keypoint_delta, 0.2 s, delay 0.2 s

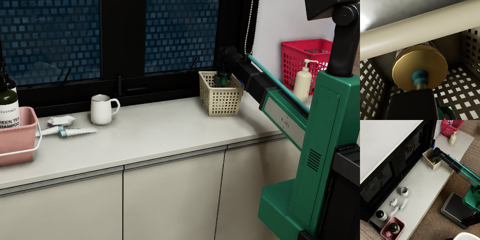R 224 680 1763, -5 99 11, -15 -12 98, 40. Camera 752, 2 42 91, 100 -6 0

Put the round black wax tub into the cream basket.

R500483499500501502500500502
